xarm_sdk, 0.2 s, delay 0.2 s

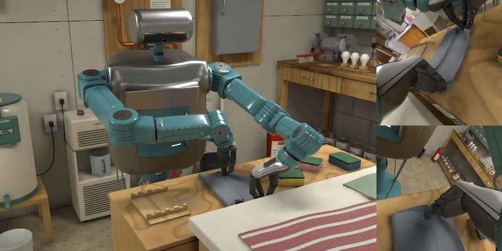R 375 164 16, 0 0 -100, -66 75 0, 0, tips 15 40 125, 26 48 125, 4 49 126. L 593 189 16, 0 1 -100, 47 88 1, 0, tips 14 -38 125, 19 -50 125, 5 -50 125. Base. Camera 1499 -328 560, -91 29 -30, 30 95 -1
right.set_servo_cartesian([374.8, 163.9, 15.7, -179.9, 0.0, -138.3])
right.set_gripper_position(0)
right.move_thumb(15.3, 39.6, 125.3)
right.move_index(25.6, 48.2, 125.1)
right.move_middle(4.3, 49.4, 125.9)
left.set_servo_cartesian([592.6, 188.7, 15.7, 179.7, 0.0, 151.7])
left.set_gripper_position(0)
left.move_thumb(14.0, -37.6, 125.5)
left.move_index(19.4, -49.9, 125.2)
left.move_middle(4.5, -50.4, 125.5)
base.move(0.0, 0.0, 0.0)

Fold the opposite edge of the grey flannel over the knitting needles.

right.set_servo_cartesian([375.8, 163.0, 12.3, -179.8, -0.2, -138.4])
right.move_thumb(17.0, 62.9, 115.7)
right.move_index(19.6, 35.2, 120.0)
right.move_middle(4.8, 41.2, 122.0)
left.set_servo_cartesian([593.1, 188.3, 11.9, 179.9, -0.1, 151.8])
left.move_thumb(17.7, -63.3, 115.6)
left.move_index(19.4, -36.3, 119.5)
left.move_middle(4.9, -43.1, 121.8)
base.move(0.0, -0.1, 0.0)
